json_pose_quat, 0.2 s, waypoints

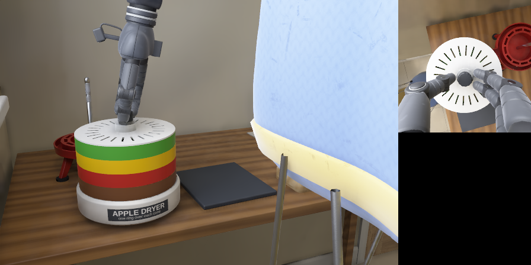R 621 164 218, 10 20 -98, 92 -38 1, 38, tips 0 -31 177, 15 29 178, -15 30 178. Base. Camera -141 389 400, 85 -44 -28, -46 -89 0
{"arm": {"position": [0.621, 0.164, 0.218], "rotation": [0.056, -0.826, -0.553, -0.095], "gripper": 0.038, "thumb": [0.000, -0.031, 0.177], "index": [0.015, 0.029, 0.178], "middle": [-0.015, 0.030, 0.178]}, "base": [0.000, 0.000, 0.000]}

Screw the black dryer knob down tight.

{"arm": {"position": [0.621, 0.165, 0.218], "rotation": [0.053, -0.824, -0.557, -0.087], "thumb": [0.000, -0.032, 0.177]}}
